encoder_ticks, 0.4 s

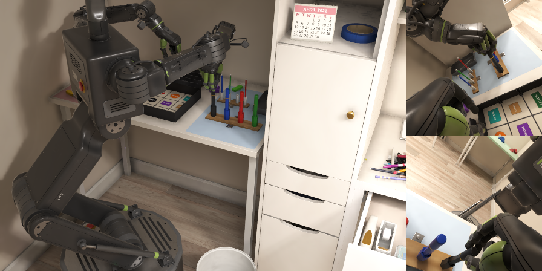R joints 95 -10 -107 44 -57 114 29, 457 16 140, 0 0 -100, -90 -43 0, 6, tips 14 37 124, 23 58 125, 6 58 125, -10 41 57, -22 42 51. L joints 56 75 -45 132 86 -67 10, 376 222 193, 0 -1 -100, -71 70 -1, 7, tips 15 -31 125, 15 -63 125, 6 -43 75, -10 -40 66, -22 -39 60. Torso joints 350. Base. Camera -402 -1419 1006, 41 73 -55, 87 -49 0
3124,1932,828,2544,1402,3344,2374,6,14,37,124,23,58,125,6,58,125,-10,41,57,-22,42,51,2683,2902,1536,3549,3026,1282,2158,7,15,-31,125,15,-63,125,6,-43,75,-10,-40,66,-22,-39,60,350,0,0,2048

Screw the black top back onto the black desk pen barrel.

3096,2134,918,2729,1513,3066,2956,0,18,54,118,22,50,122,6,51,122,-10,43,56,-21,42,51,2679,2906,1535,3550,3025,1287,2156,8,14,-31,125,15,-64,125,6,-43,75,-10,-40,67,-21,-39,59,352,0,0,2048
